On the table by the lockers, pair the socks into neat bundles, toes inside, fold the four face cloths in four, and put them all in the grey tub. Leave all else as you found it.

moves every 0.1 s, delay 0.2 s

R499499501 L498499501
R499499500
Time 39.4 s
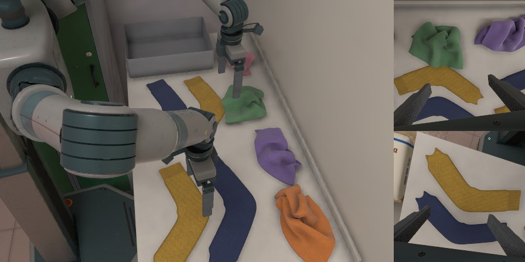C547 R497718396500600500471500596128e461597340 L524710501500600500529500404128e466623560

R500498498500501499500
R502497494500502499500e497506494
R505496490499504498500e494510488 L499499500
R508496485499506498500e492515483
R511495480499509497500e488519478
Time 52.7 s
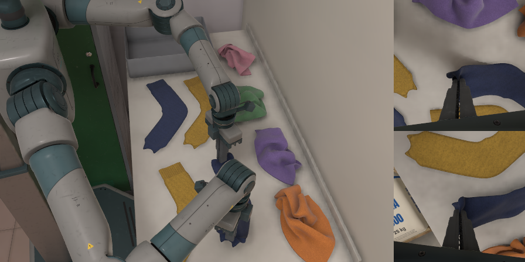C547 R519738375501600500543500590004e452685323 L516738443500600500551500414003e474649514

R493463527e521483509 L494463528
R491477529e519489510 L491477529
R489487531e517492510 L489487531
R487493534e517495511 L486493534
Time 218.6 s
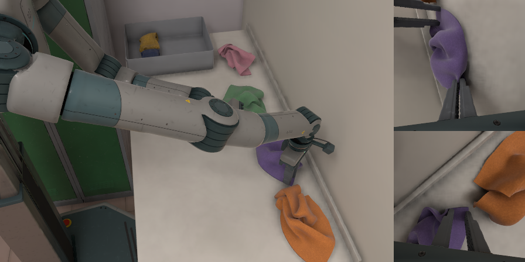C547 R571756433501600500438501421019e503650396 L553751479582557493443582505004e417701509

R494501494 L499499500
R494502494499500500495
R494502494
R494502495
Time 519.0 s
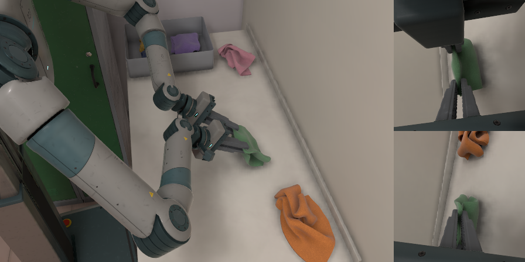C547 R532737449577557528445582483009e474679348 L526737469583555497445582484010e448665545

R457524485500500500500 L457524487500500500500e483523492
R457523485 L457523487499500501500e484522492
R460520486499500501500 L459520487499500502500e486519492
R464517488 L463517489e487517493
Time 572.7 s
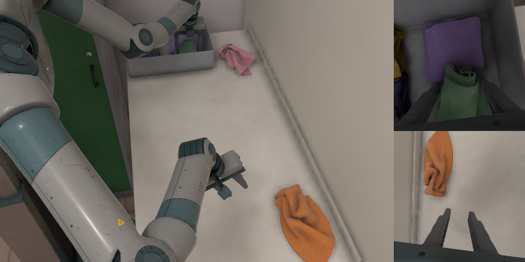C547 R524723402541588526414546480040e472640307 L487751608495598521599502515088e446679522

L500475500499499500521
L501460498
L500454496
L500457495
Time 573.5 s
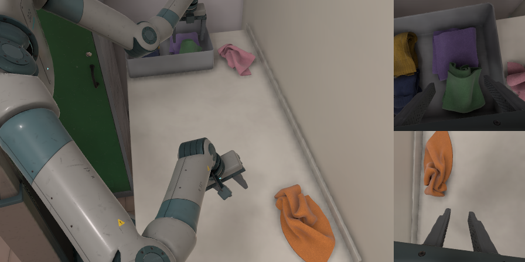C547 R524723402541588526414546480040e472640307 L488733606495598520599502516109e450675519

hold
hold
hold
L499507502500500500482
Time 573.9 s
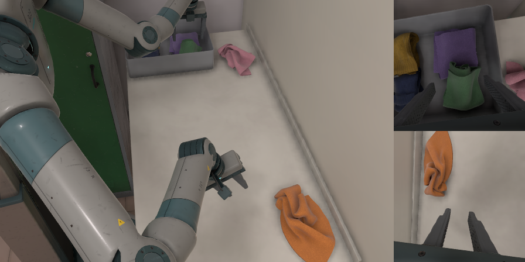C547 R524723402541588526414546480040e472640307 L488732606494598520599503516109e451675518

L499516504500500500470
L498526504
L498531504500500500468
L498529503
L498523502
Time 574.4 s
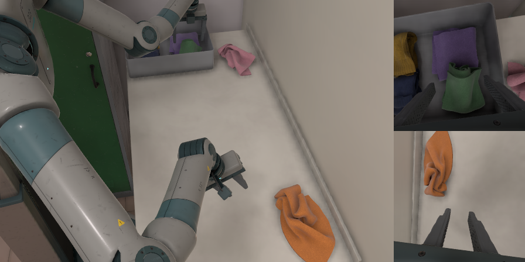C547 R524723402541588526414546480040e472640307 L488736607494598520599503516109e450675520

L498514501
hold
hold
hold
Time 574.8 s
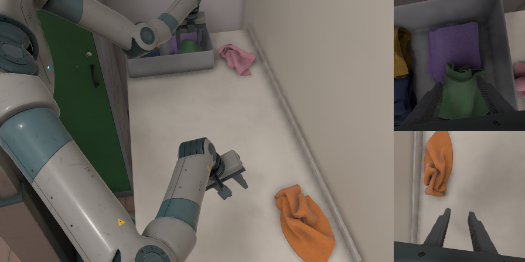C547 R524723402541588526414546480040e472640307 L488745607494598520599503516077e448677521

hold
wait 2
L499499500500500499478
hold
hold
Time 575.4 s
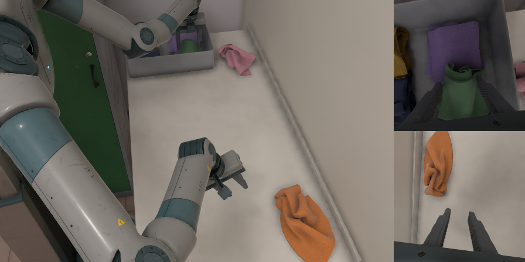C547 R524723402541588526414546480040e472640307 L488745607494598520599503516077e448678521

hold
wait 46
L499499501500500500490
L499499501500500500490
L499499501500500500490
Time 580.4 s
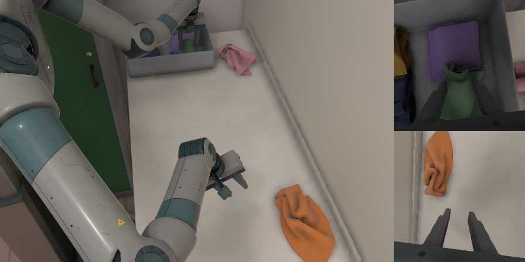C547 R524723402541588526414546480040e472640307 L488745607495598520599502516055e447678521

L499499500500500500490
hold
L499500500500500500497
hold
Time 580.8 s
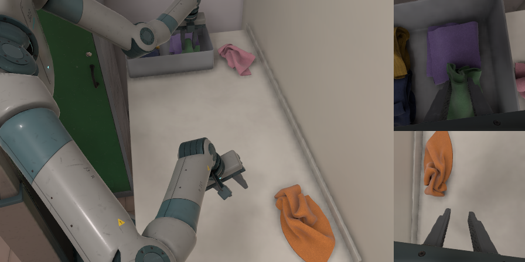C547 R524723402541588526414546480040e472640307 L488745607494598520599502516036e448678521

hold
hold
L498499500500500500490
L498499500500500500490
L499499500500500500495
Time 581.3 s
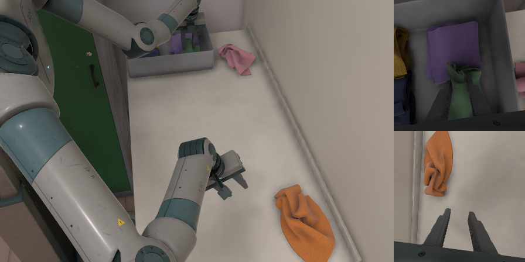C547 R524723402541588526414546480040e472640307 L488745607494598520599502516033e448678521

hold
hold
hold
hold
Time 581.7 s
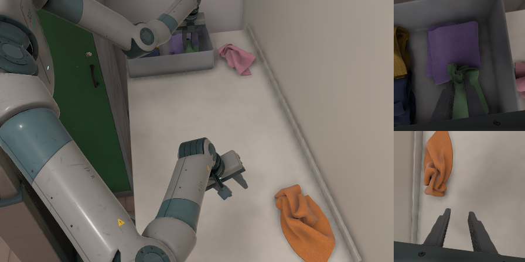C547 R524723402541588526414546480040e472640307 L488745607494598520599502516022e448678521

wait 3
L498494499
L498487497
L498478494
L498472491
L499471490
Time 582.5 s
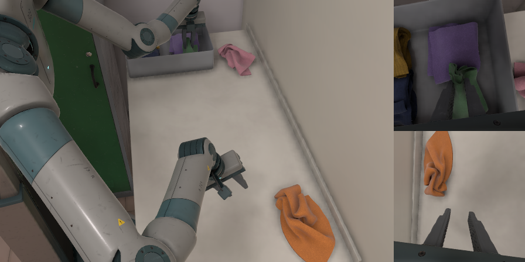C547 R524723402541588526414546480040e472640307 L488743607494598520599502516022e448678520

L500473489
L500478491
L500483493
hold
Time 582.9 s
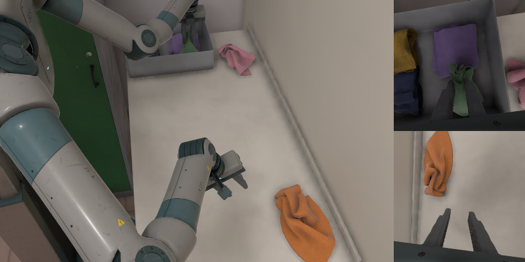C547 R524723402541588526414546480040e472640307 L488734603495598520599502516022e450676516

L499495498
hold
hold
hold
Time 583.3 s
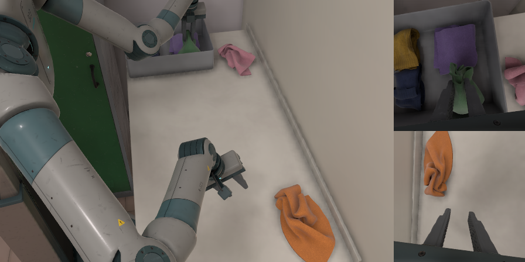C547 R524723402541588526414546480040e472640307 L488731602494598520599502516022e451676515

L499495498
L500491496
L501487495
L501484496500500500540
L500479497500500500540
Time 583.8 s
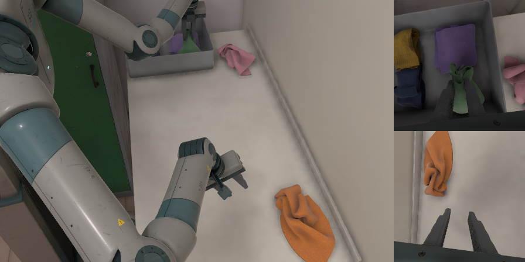C547 R524723402541588526414546480040e472640307 L488729601494598520599502516022e451675514

L499474498500500500540
L499473499500500500540
L499475500499500500540
L499483501499500500528
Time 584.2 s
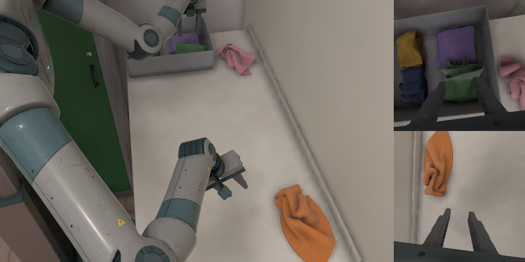C547 R524723402541588526414546480040e472640307 L489722600494598520599502516066e453674513

hold
hold
hold
hold
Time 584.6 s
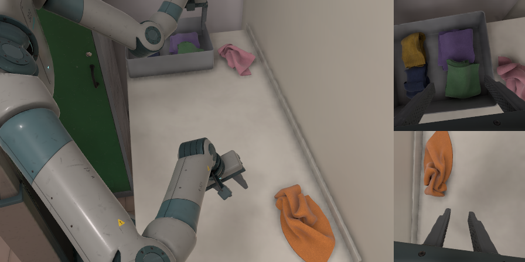C547 R524723402541588526414546480040e472640307 L489717600494598520599502516110e455672513

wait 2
L498500502500500500484
L497501504500500500460
L496506506500500500461
L495510508500500500461
L494516510
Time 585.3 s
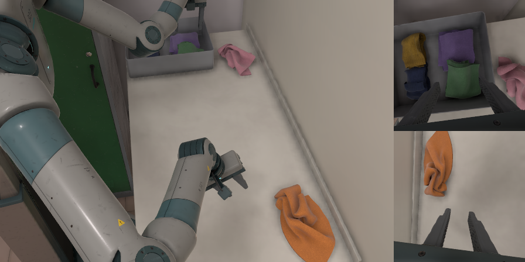C547 R524723402541588526414546480040e472640307 L489717600494598520599503516071e455671514

L494521512500500500466
L494525513
L495529513
L495531512
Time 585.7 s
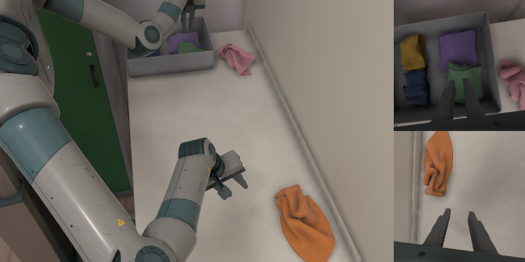C547 R524723402541588526414546480040e472640307 L487722603494598520599503516003e453673516

L495532512
L496528510
L497523507
L497515505
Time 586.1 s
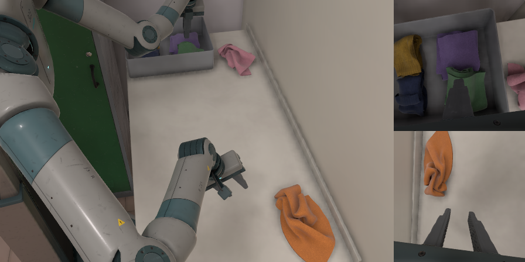C547 R524723402541588526414546480040e472640307 L486732607494598519599503516000e450675520

hold
hold
hold
hold
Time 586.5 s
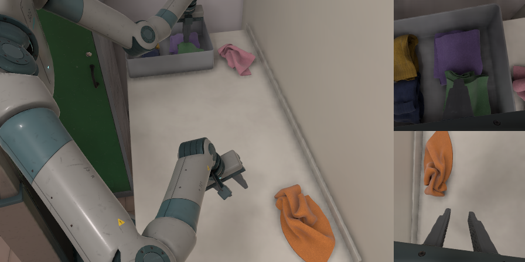C547 R524723402541588526414546480040e472640307 L486738609494598520599503516000e448676522

L500500500
L500503500
L500505501
L500506501
L501506501
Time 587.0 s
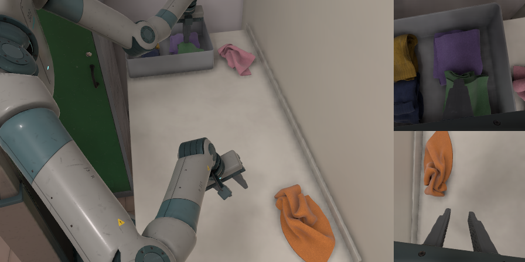C547 R524723402541588526414546480040e472640307 L486739609494598520599503516000e448677522

L501506501
L501507501
L500507502
L500507501
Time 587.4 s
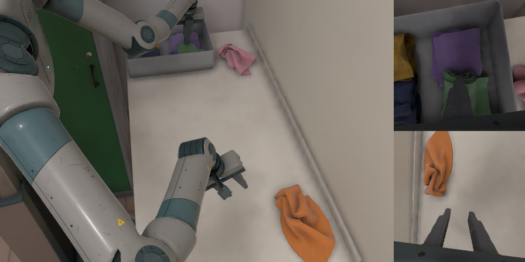C547 R524723402541588526414546480040e472640307 L486741610494598520599503516000e448677523

L500506502
L501506502
L501506502
L501507501
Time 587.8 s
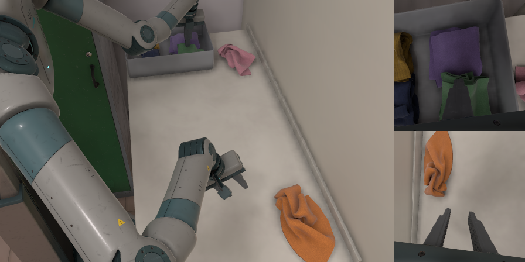C547 R524723402541588526414546480040e472640307 L487743610494598520599503516000e448677523

L500507501
L500507501
L500507501
L501507501
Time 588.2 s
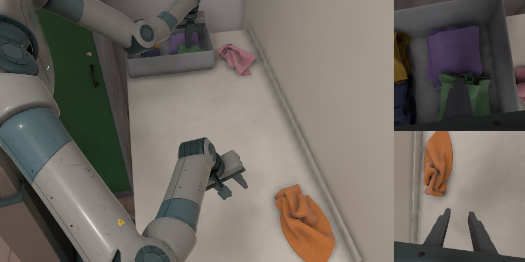C547 R524723402541588526414546480040e472640307 L488746610494598520599503516000e447677525

L501506501
L501507501
L501507502
L501507502
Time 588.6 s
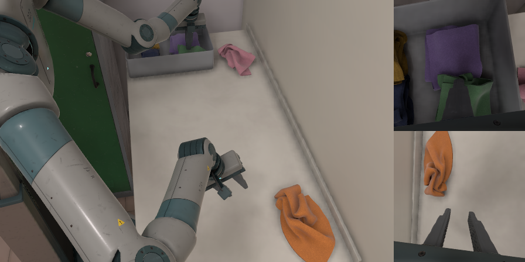C547 R524723402541588526414546480040e472640307 L488748611494598520599503516000e447677526

L499499500
hold
hold
hold
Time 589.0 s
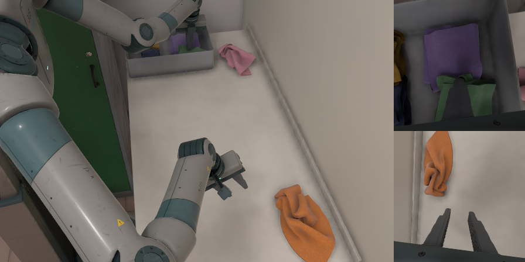C547 R524723402541588526414546480040e472640307 L488749611494598520599503516000e447677526

hold
hold
L499491500500500499510
L499481499500500499527
L500467497
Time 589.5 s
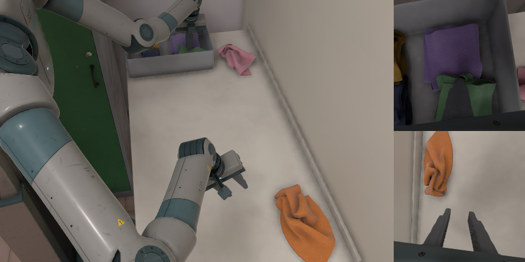C547 R524723402541588526414546480040e472640307 L488748611494598520599503516000e447677526

L501457494500501500515
L503450490
L504449486500500500512
L507453482
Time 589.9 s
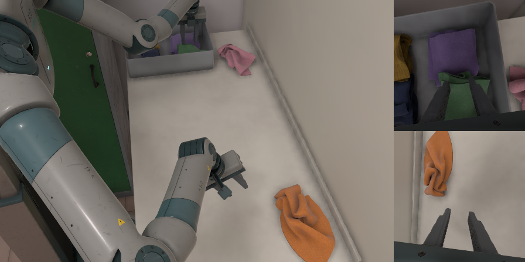C547 R524723402541588526414546480040e472640307 L489738610495598520599502515042e449676523

L508458481500500500506
L507468483500500501500
L505476486
L503486492
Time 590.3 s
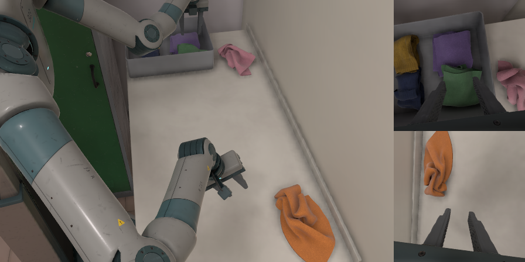C547 R524723402541588526414546480040e472640307 L491723604495598520599501515060e453673518

L501493496
hold
hold
hold
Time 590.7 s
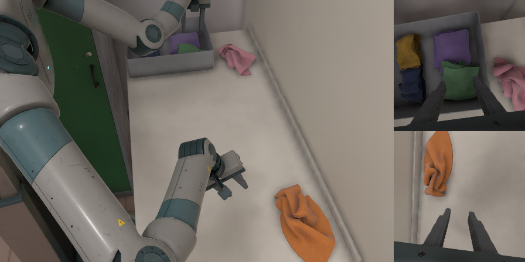C547 R524723402541588526414546480040e472640307 L493718601495598520599502515060e455671515

L499499501
L503498502501502499500
L509496505502505498500
L518493508504509497500e498500506
L528490511506514497500e497501509
L537488511508518496500e495503512
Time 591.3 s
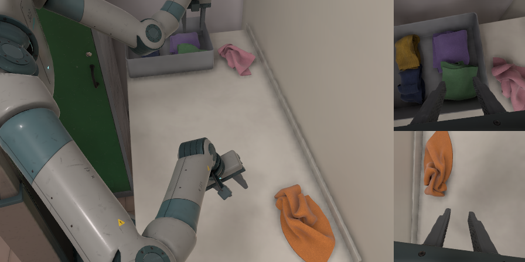C547 R524723402541588526414546480040e472640307 L494718601496598521599502513060e455671515

L547486510510522495500e494504513
L554486507511526495500e492504514
L559487503512529496500e491504516
L562491495512533496500e490505517
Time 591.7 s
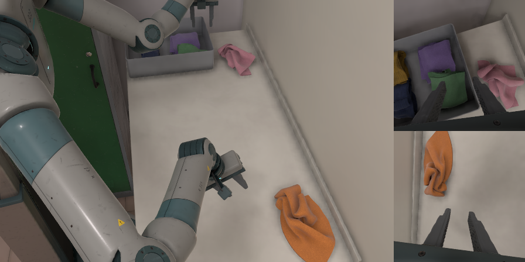C547 R524723402541588526414546480040e472640307 L506714604504596529600497495060e454671518

L563496488512535497500e488506518
L562503480511536498500e487507518
L558510474510536499500e487507518
L551519468509536500500e486507518
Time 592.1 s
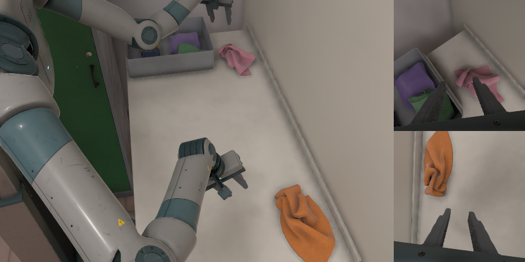C547 R524723402541588526414546480040e472640307 L526711603519591538592497460060e451673523

L543527463508535502500e485507518
L534534461507533503500e485507517
L524539461505531503500e485507517
L515543462503528504500e486506515
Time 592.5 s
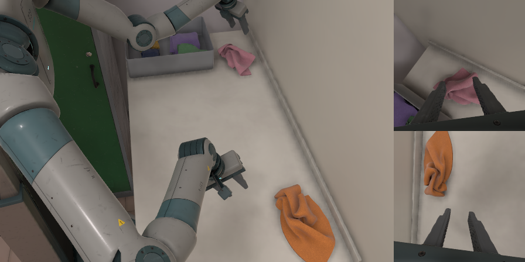C547 R524723402541588526414546480040e472640307 L544716593534586537569504428060e447675529

L507544466502525504500e487506514
L501543470502522505500e489504513
L497540475501518504500e490503511
L494534481500515504500e493502510
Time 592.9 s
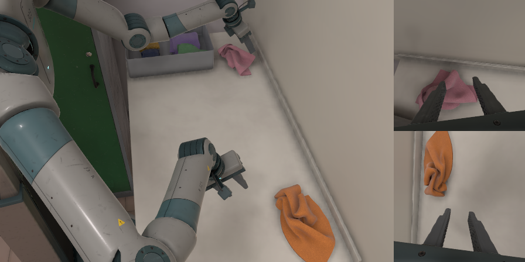C547 R524723402541588526414546480040e472640307 L551729580540586530542512410060e442678534

L493527486500511503500e495501507
L494518490500508502500e497500505
L496510494
L497504497
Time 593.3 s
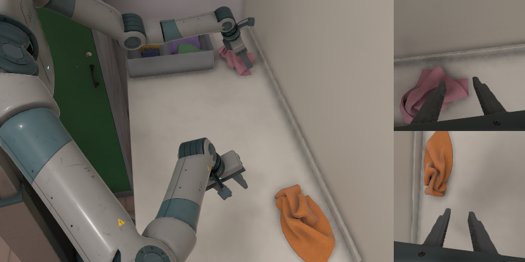C547 R524723402541588526414546480040e472640307 L549742573541588524523515404060e438679538

L498501499
hold
hold
L501502501498500500484
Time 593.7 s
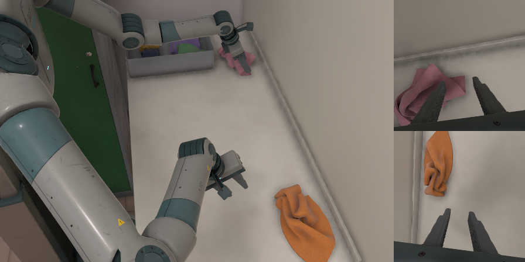C547 R524723402541588526414546480040e472640307 L549744572541588523520515403060e438680538

L505505502496501499460
L509512504495501498470
L511517505495501498500
L510520505497501499504
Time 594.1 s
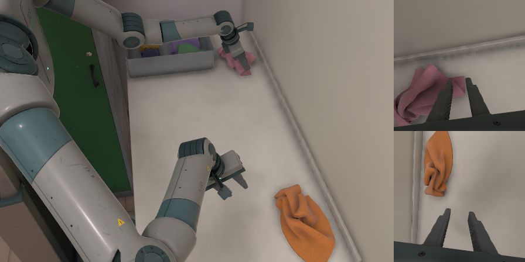C547 R524723402541588526414546480040e472640307 L549745572541589521520514403020e439679538

L507519505498501499515
L503513507
L499507508
hold
